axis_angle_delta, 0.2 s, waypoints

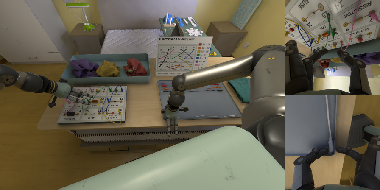R 350 -272 12, -3 1 -100, -98 19 3, 18, tips 0 -19 129, 23 100 132, 0 17 131, -23 103 129. L 612 210 160, 30 -38 -87, 76 65 -2, 23, tips 0 21 145, 23 -94 136, 0 -20 147, -23 -93 137. Base. Head -19 54. Camera 125 -23 686, 55 -19 -81, -32 -95 0

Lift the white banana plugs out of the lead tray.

right position: 0.2 -0.3 1.2; rotation: 0.01 0.04 -1.00 13.0; gripper: 1.7; thumb: 0.0 0.1 0.0; index: 0.0 0.3 -0.3; middle: 0.0 0.0 0.0; ring: 0.0 0.0 0.0
left position: 0.1 -0.7 2.2; rotation: 0.03 -0.07 -1.00 9.0; gripper: 2.3; thumb: 0.0 0.0 0.1; index: 0.0 -0.7 -0.6; middle: 0.0 0.1 0.0; ring: 0.0 -0.9 -0.6
base: 0.0 0.0 0.0
head: 0.1 0.0
